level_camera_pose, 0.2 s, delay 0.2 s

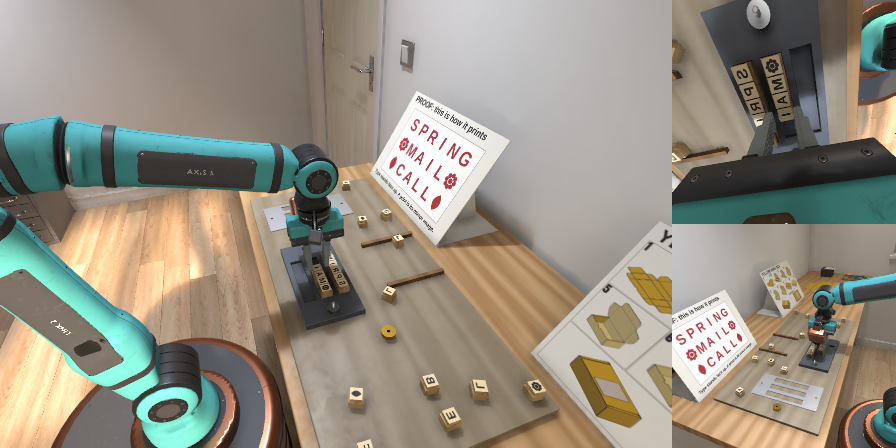R -54 538 605, 0 100 0, -95 0 -31, 27. Camera 1419, -1 58 81, 100 2 0
R487634401500600500405500469027

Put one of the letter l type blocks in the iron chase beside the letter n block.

R510630391500600500403500522029
